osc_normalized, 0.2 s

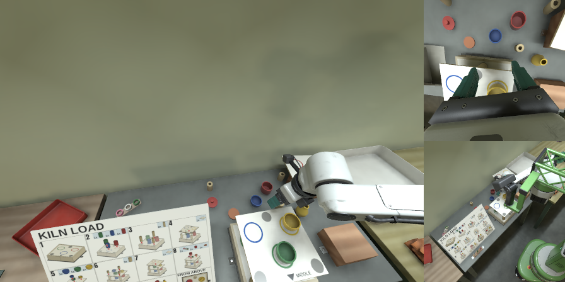R 704 -142 965, 24 6 -97, 12 -99 -3, 71. Base. Camera 522 169 1475, 71 -23 -67, -31 -95 0

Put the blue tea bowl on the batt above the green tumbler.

[0.190, 0.010, -0.175, -0.018, 0.134, -0.154, -0.50, 0.000, 0.000, 0.000]
